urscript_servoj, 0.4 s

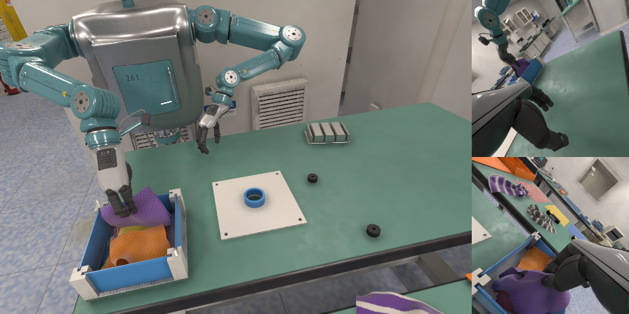R joints 101 3 -106 56 68 -55 61, 676 -6 118, 1 0 -100, 100 8 1, 0, tips 12 38 125, 21 49 125, 5 51 127. L joints 48 74 -74 144 28 -47 44, 347 185 38, 5 -6 -100, -77 63 -8, 61, tips 15 -9 125, 21 -85 125, 4 -85 125. Torso joints 265. Base. Camera 1102 175 503, -81 10 -57, 18 98 -8
servoj([1.7650, 0.0469, -1.8502, 0.9757, 1.1847, -0.9650, 1.0609]) # right
rq_move(255) # right
set_thumb([0.012, 0.038, 0.125]) # right
set_index([0.021, 0.049, 0.125]) # right
set_middle([0.005, 0.051, 0.127]) # right
servoj([0.8348, 1.2960, -1.2911, 2.5094, 0.4814, -0.8193, 0.7630]) # left
rq_move(93) # left
set_thumb([0.015, -0.009, 0.125]) # left
set_index([0.021, -0.085, 0.125]) # left
set_middle([0.004, -0.085, 0.125]) # left
set_torso([0.265])
set_base([0.000, 0.000, 0.0000])

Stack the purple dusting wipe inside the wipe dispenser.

servoj([1.7569, 0.0358, -1.8450, 0.9384, 1.1859, -0.9514, 1.0391]) # right
set_thumb([0.017, 0.060, 0.116]) # right
set_index([0.020, 0.037, 0.120]) # right
set_middle([0.005, 0.040, 0.122]) # right
